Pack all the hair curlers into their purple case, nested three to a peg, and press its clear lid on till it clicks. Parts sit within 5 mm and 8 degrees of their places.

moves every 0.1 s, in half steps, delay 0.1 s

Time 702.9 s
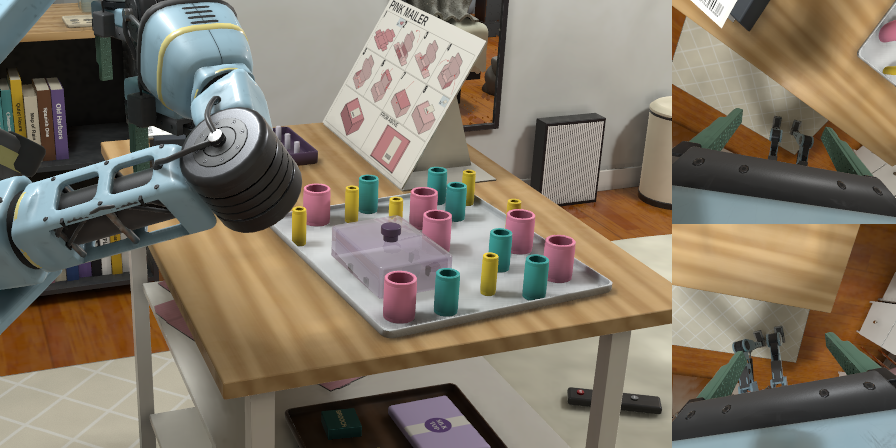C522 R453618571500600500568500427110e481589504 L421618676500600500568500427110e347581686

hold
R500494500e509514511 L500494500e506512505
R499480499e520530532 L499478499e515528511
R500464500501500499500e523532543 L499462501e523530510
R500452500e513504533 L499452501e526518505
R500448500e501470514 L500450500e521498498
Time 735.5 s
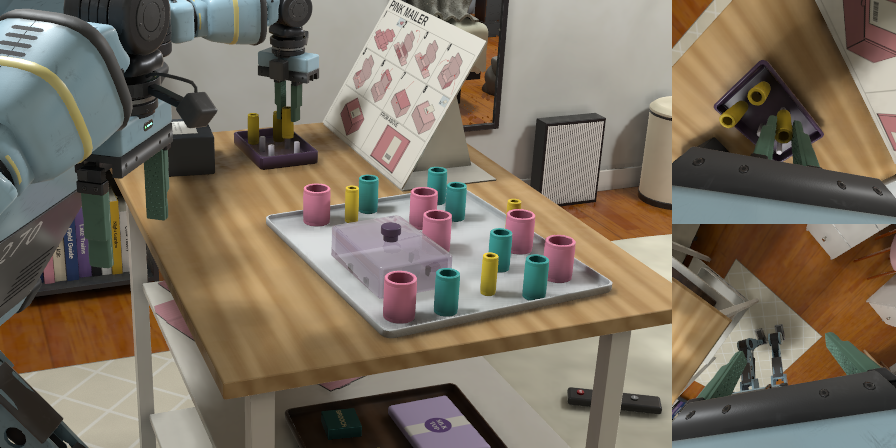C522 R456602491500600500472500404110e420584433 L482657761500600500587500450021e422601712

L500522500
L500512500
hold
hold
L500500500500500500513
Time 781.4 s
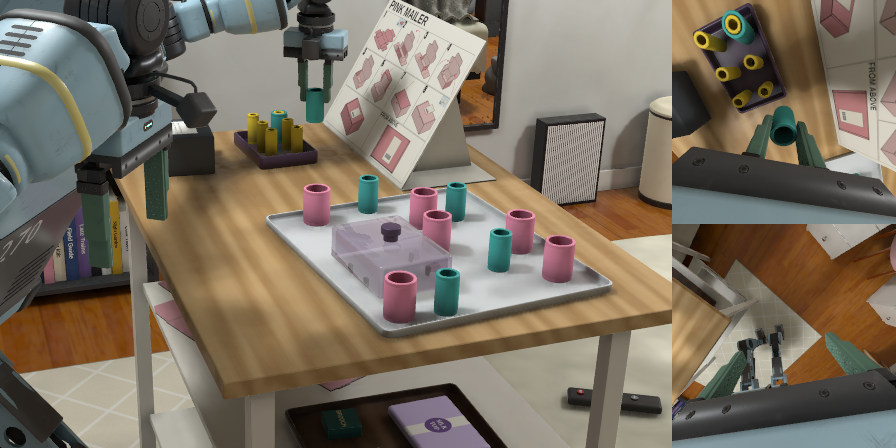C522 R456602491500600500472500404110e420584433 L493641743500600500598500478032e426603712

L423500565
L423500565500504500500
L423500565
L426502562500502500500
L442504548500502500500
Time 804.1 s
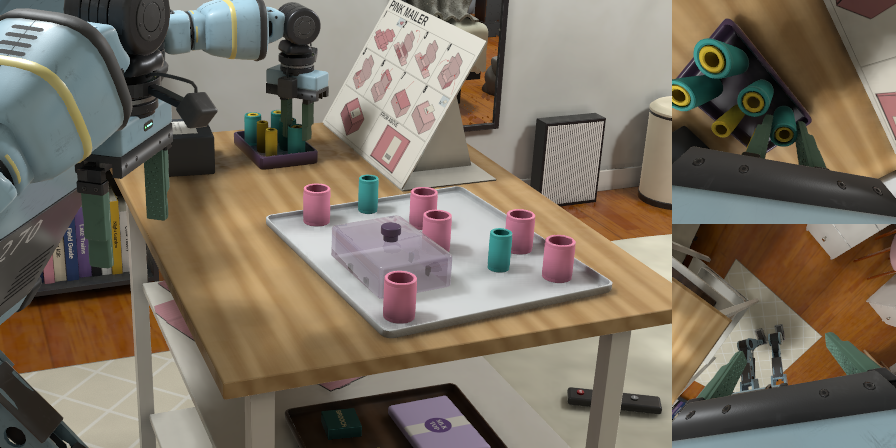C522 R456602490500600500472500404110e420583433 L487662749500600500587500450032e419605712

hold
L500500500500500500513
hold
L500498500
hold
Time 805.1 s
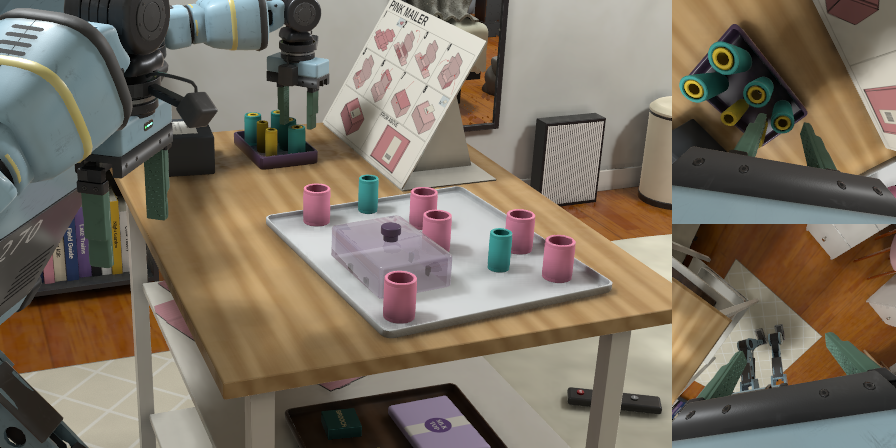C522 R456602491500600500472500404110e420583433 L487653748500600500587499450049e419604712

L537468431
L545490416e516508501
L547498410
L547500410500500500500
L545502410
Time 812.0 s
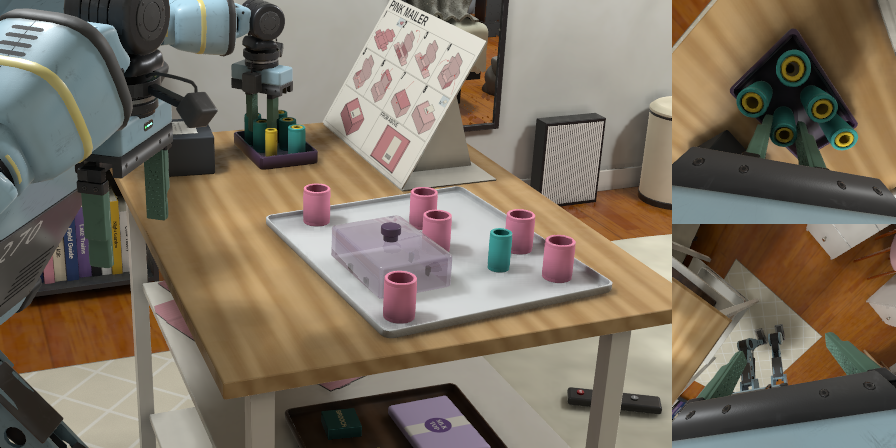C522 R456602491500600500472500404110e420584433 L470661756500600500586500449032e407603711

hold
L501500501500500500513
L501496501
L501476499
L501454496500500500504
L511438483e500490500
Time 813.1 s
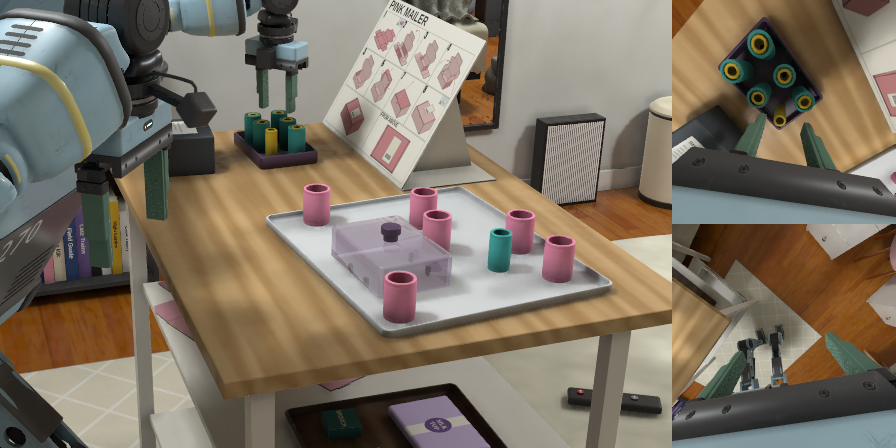C522 R456602490500600500472500404110e420584433 L479647744500600501586500449049e409600712

L565500415e540500504
L565500415e548500504
L565500415e550502502
L567500415e557498501
L567500415e564502499
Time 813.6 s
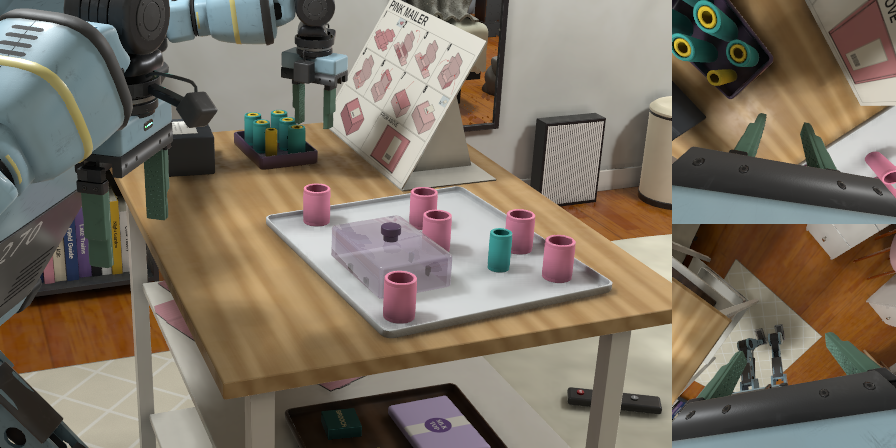C522 R456602491500600500472500404110e420584433 L497647720500600501586500450049e421600712

L565500415
L563500417
L565500415
L566498414
L565500415
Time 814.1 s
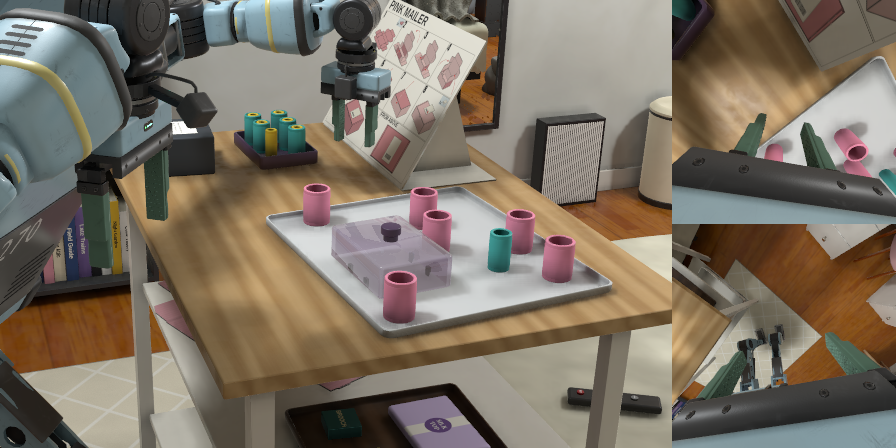C522 R456602491500600500472500404110e419583433 L515647696500600500586500449049e440600710

L565500415
L565500415
L566500417
L565500415
L565500415
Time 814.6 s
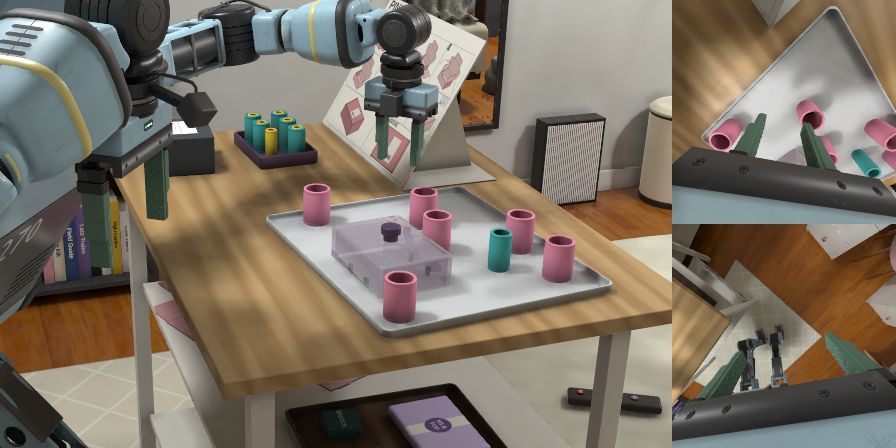C522 R456602491500600500472500404110e419583433 L532647673500600500586501450049e462601702

L563500417
L565500415
L565500415499500499500e570496434
L566500414e568492426
L565500415500500500500e565494418
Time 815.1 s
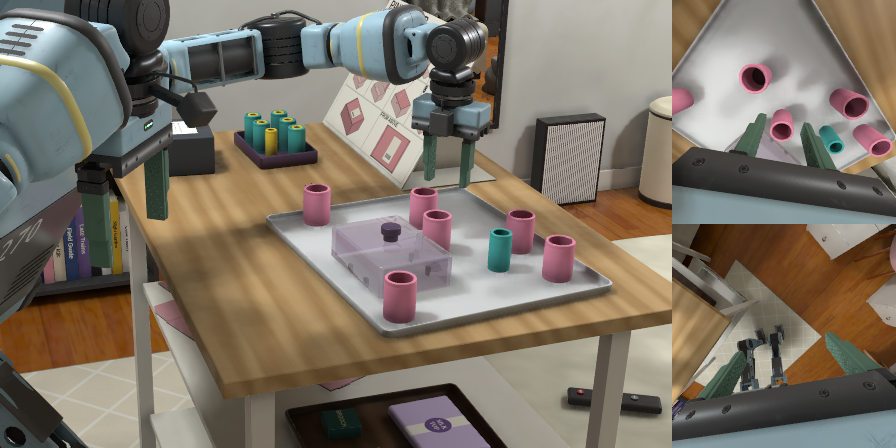C522 R456602491500600500472500404110e420583433 L550647649500600500586500450049e483602685

L562508415e557498414
L558516423
L543524444
L526528466
L511520488
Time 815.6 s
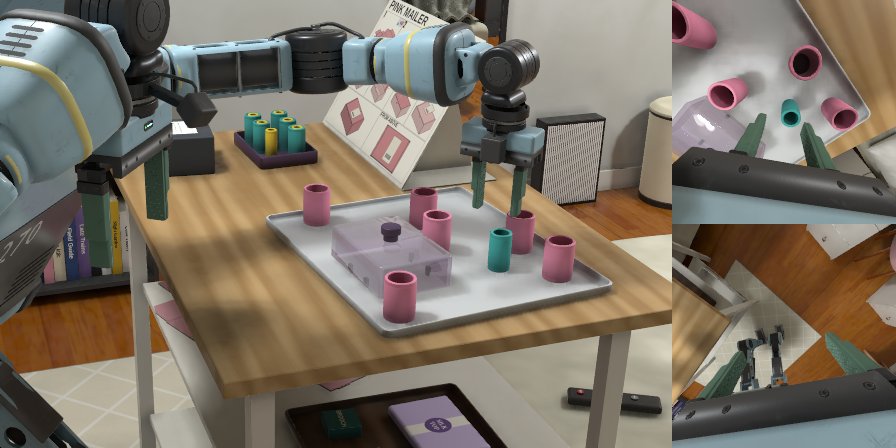C522 R456602490500600500472500404110e420584433 L566650628499600500586501450049e498602662

hold
hold
hold
hold
L500524503
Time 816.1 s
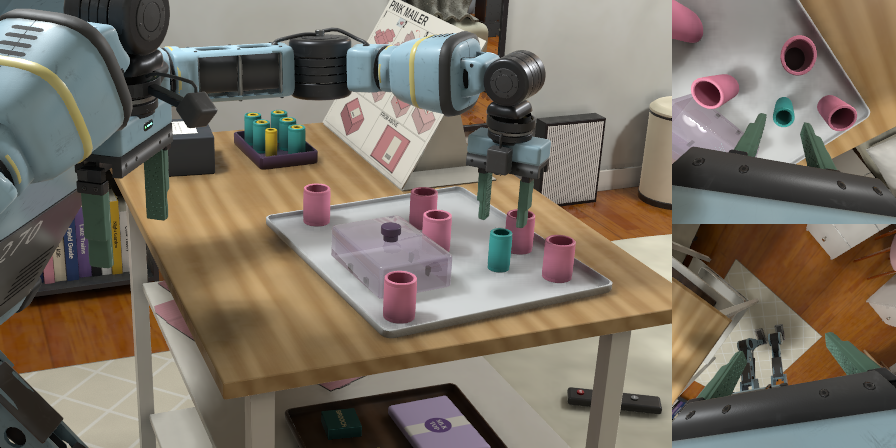C522 R456602491500600500472500404110e420584433 L567653626500600500586500450049e499603661

L502546504499500499493
L502548504
L501538501
L500520500
L499506499
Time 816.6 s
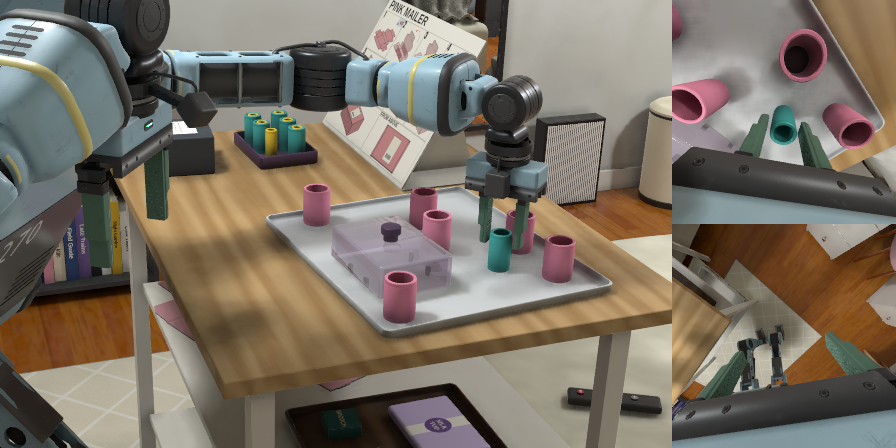C522 R456602491500600500472500404110e420584433 L567663627500600500586500450042e498607661

L500500500
L500500500500500500488
hold
hold
hold
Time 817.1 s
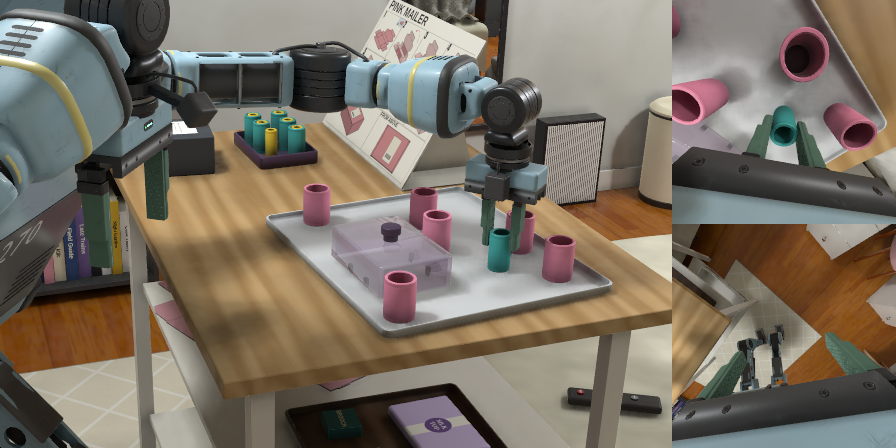C522 R456602491500600500472500404110e420584433 L567663627500600500586499450032e498608661

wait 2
L499476501
L495452506
L484430520e490466526
L472422537e480462542
L457430556
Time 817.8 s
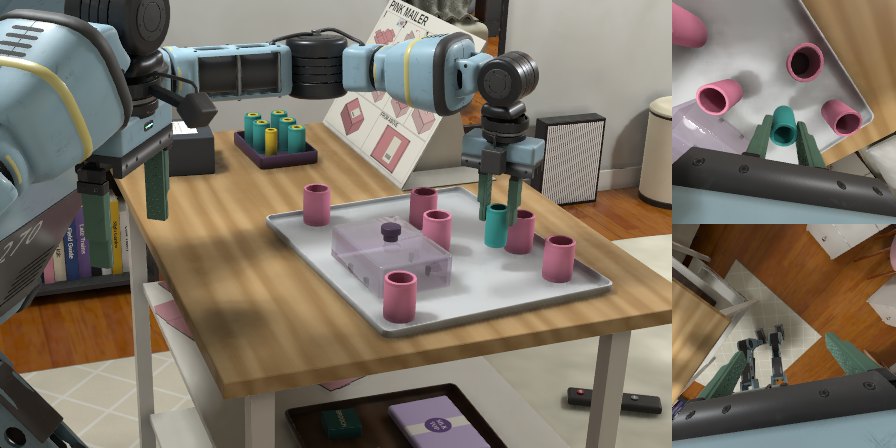C522 R456602490500600500472500404110e420584433 L565651630501600500586499450032e497603664

L445450569
L439470577
L437486580
L435494582
L434500581
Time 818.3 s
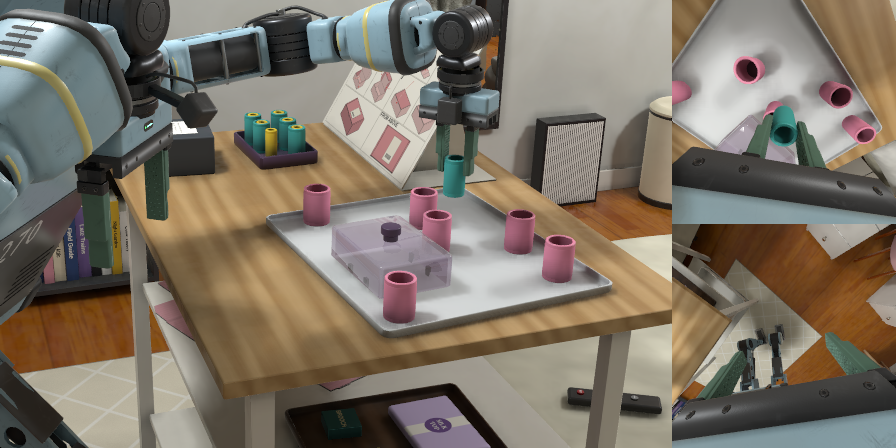C522 R456602491500600500472500404110e420584433 L549641650501600500586499450032e484600684

L433500582
L435500582
L435500582
L434500581
L434500581501498501500
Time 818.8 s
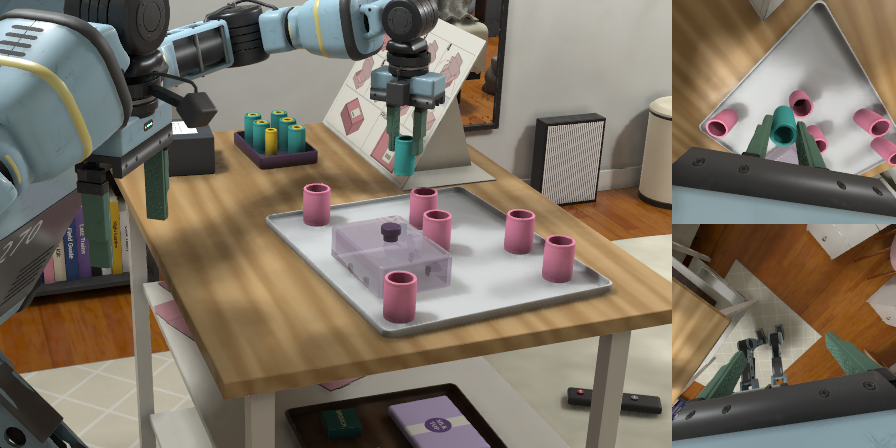C522 R456602491500600500472500404110e420584433 L533641670500600499586499449032e463601701

L434500581
L435500582
L435500582e420502524
L434500581e423506519
L434500581e426504513
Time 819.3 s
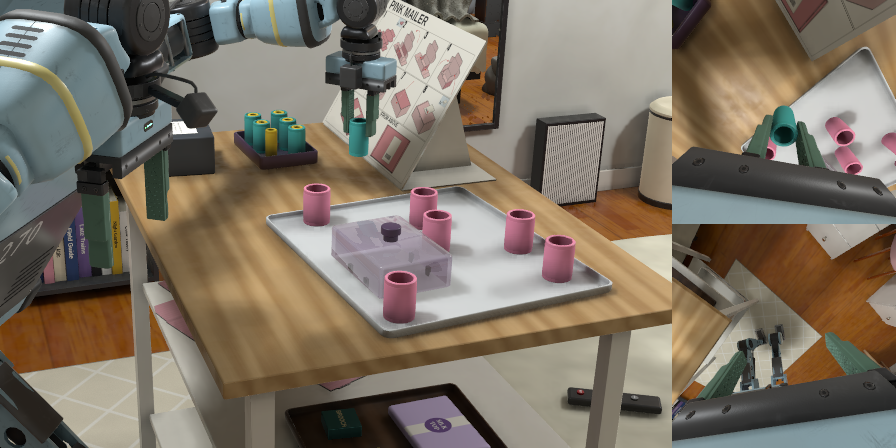C522 R456602490500600500472500404110e420584433 L513641695500600500587500450032e441600710

L434500581e430502509
L433500582e432504506
L433498582e438506503
L435500582
L434502581e443490497
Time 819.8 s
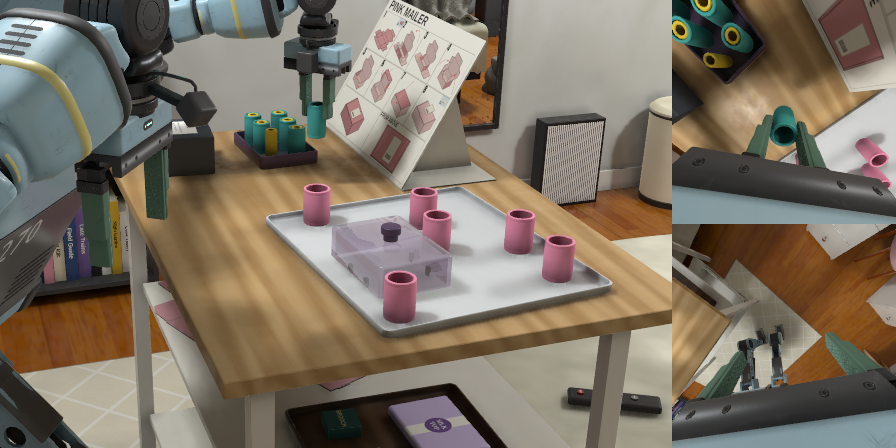C522 R456602491500600500472500404110e420583433 L495641718500600500587500450032e421601712

L434500581e447480495
L435500579
L438500576
L450504560
L468506541
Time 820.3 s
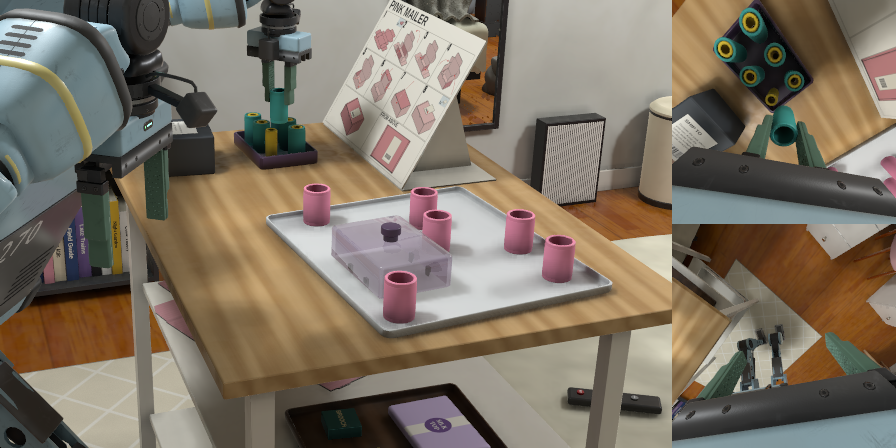C522 R456602491500600500472500404110e420584433 L477641740500600500587499450032e408599711

L485504519
L495502506
hold
hold
hold
L501512501
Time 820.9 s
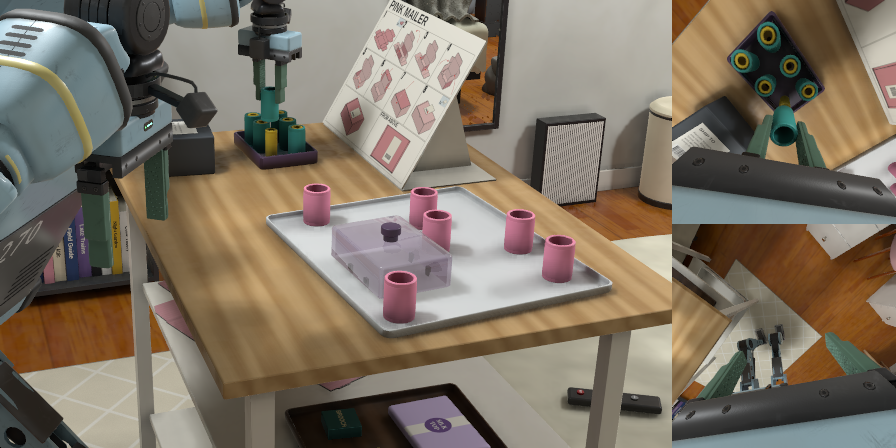C522 R456602491500600500472500404110e420584433 L474642744500600500587500450032e405598711

L501524501
L500528500
L500530500
L500538500e501514501
L503544500
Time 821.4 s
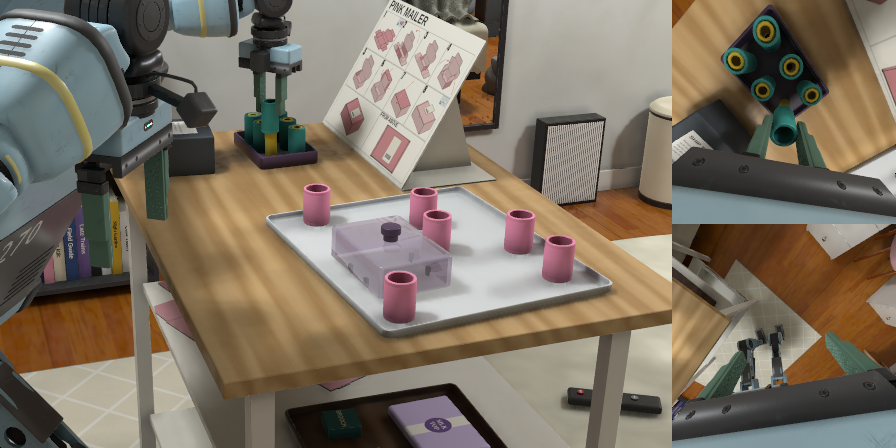C522 R456602490500600500472500404110e420584433 L474649744500600500587500450032e405599711

L503548500
L500548500
L500538500
L500526500
L501514499
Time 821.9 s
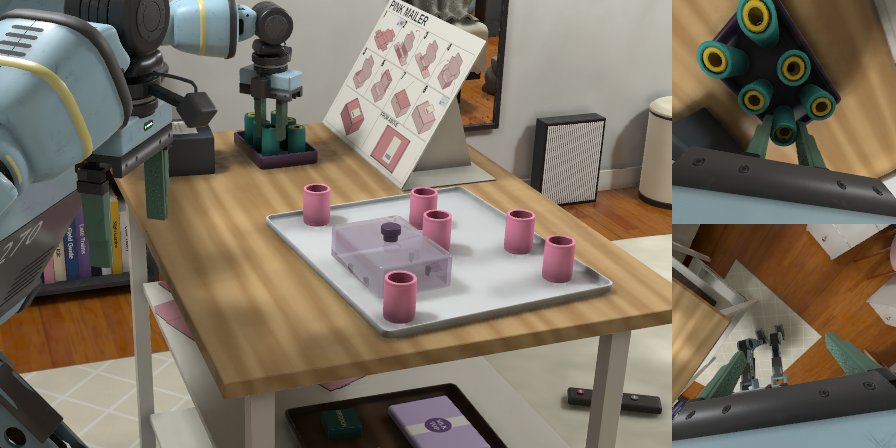C522 R456602491500600500472500404110e420584433 L475661744500600500587500450032e405602711

hold
hold
L500500500500500500513
L500496500
L500478500
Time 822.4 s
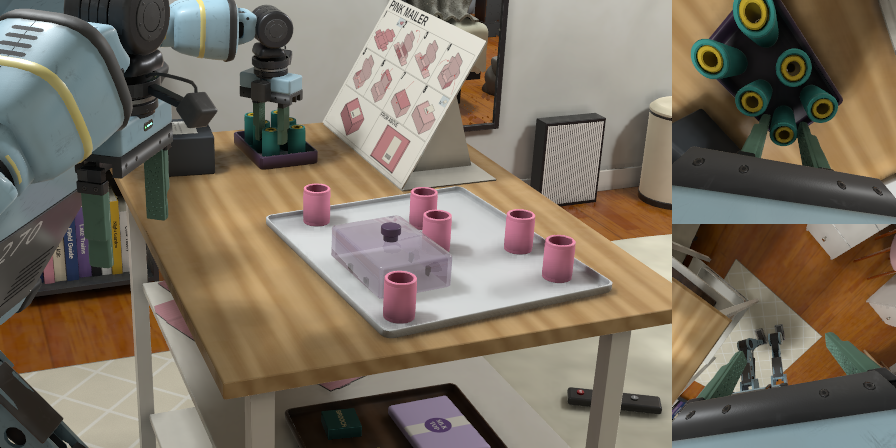C522 R456602491500600500472500404110e420584433 L475662744500600500587500450044e405602711

L501456499500500500515
L509436490500504500500e503494500
L522430476501508499500e507496501
L543454453501512496500
L564484434501516496500
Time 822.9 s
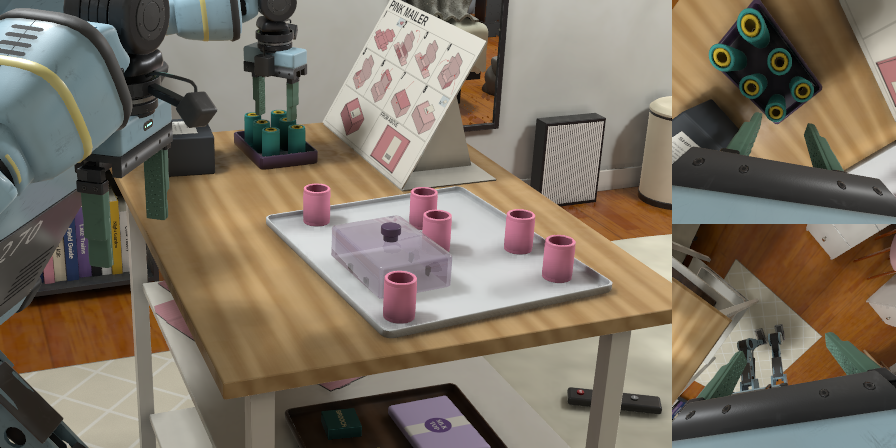C522 R456602491500600500472500404110e420584433 L478647740502600501585499447060e406600711

L575498425504518496500
L573500423504518496500e544504505
L572500425503520494500e550506505
L572500425503520494500e554504503
L573500423503518494500e557498501
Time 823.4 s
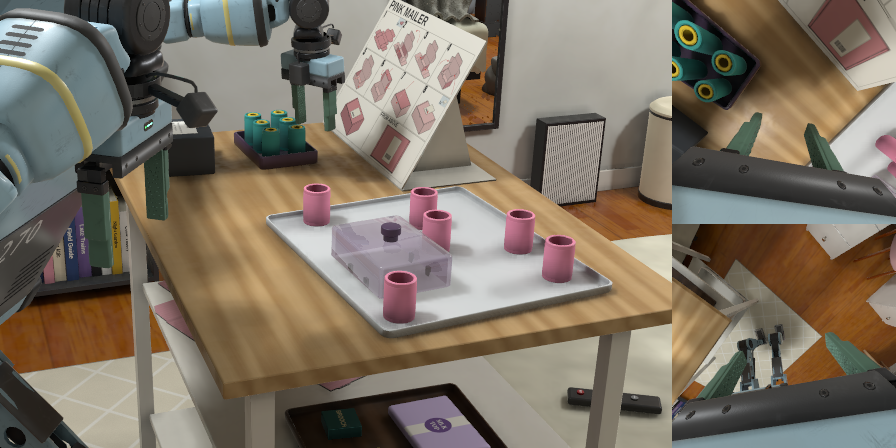C522 R456602491500600500472500404110e420584433 L498647719506600503574497432060e416601712

L572500425503518494500e558500499
L572498425503518494500e564502496
L573498423503518494500e569498493
L573502423503518494500e572502490
L573498423504520493500
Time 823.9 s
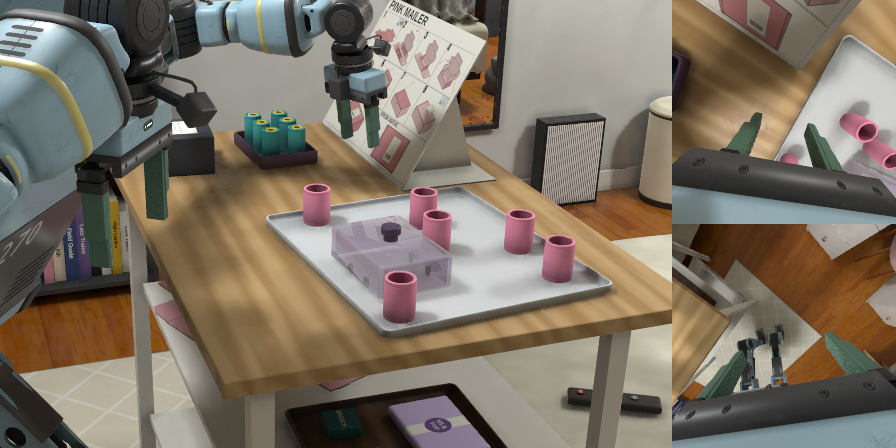C522 R456602491500600500472500404110e420584433 L518647697512599504561496421060e434600711

L572500425503518494500
L573500423503518494500
L572500425503518494500
L572498422503520494500
L571498424503520494500
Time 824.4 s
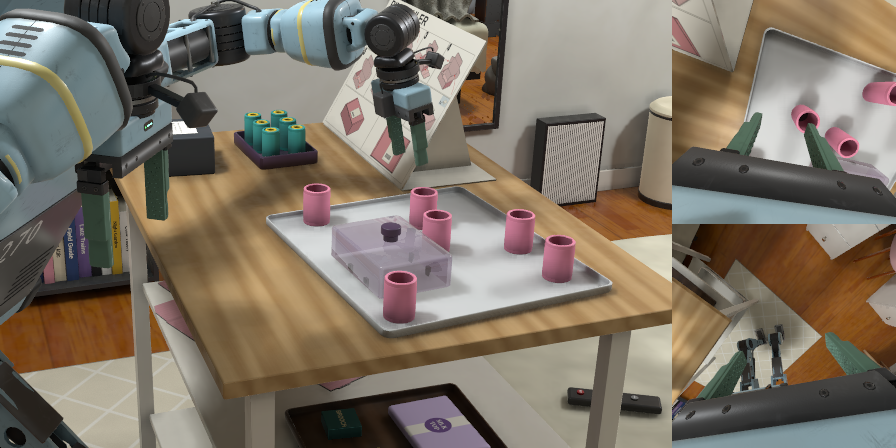C522 R456602491500600500472500404110e420584433 L538647676518598504545496411060e455601705

L571500424503518494500e571500459
L573500423504518493500e572496452
L573498423504518493500e571496446
L572500422503518494500
L572498422503518494500
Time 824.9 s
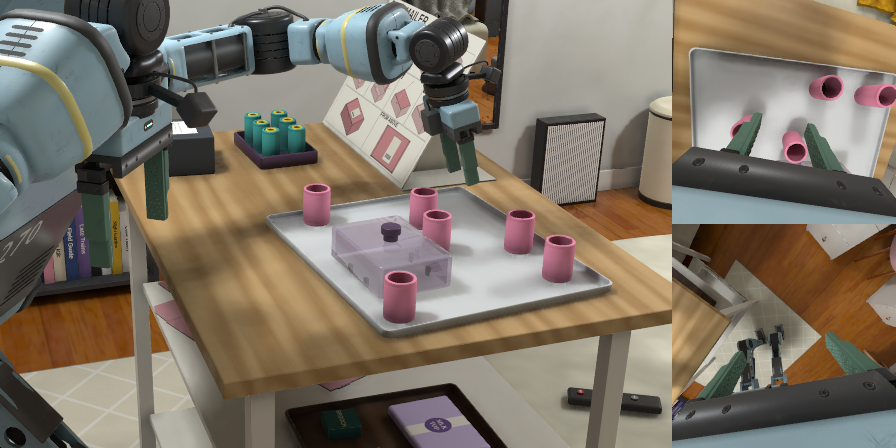C522 R456602491500600500472500404110e420584433 L557647655524597504528497404060e476601692

L572498422503518494500
L571500424503518494500
L572500422504520493500
L571500424504520493500
L571502424503518494500e547492408
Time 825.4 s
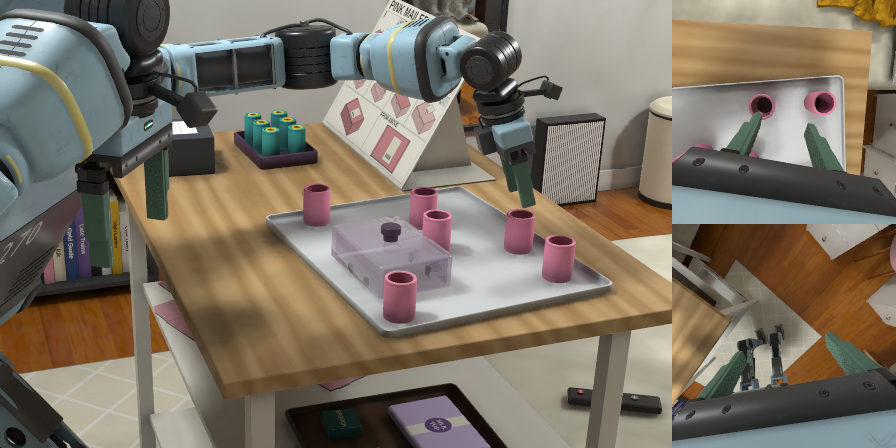C522 R456602491500600500472500404110e420584433 L577646633529596501510498401060e493602672

L565504429503516494500
L543516453501510496500
L519530479501504499500
L506522497
hold
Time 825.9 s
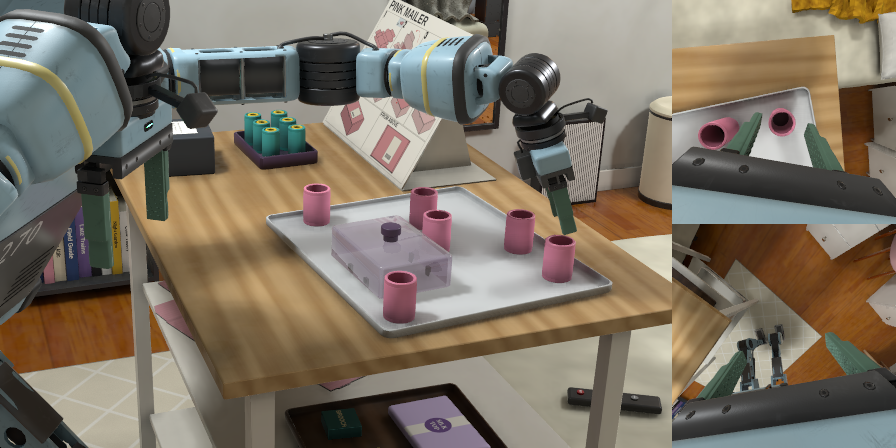C522 R456602490500600500472500404110e420584433 L589651620532595500500500400060e502602652

hold
hold
hold
L501524501499500499500
L501546501499500499493
L501550501
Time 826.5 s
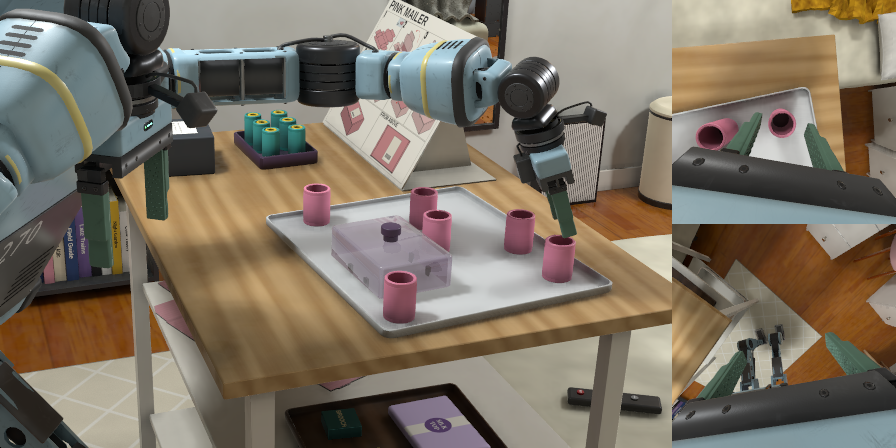C522 R456602490500600500472500404110e420584433 L589653620533594500500500400060e501604652

L501538501
L500522500
hold
hold
L500500500500500500488
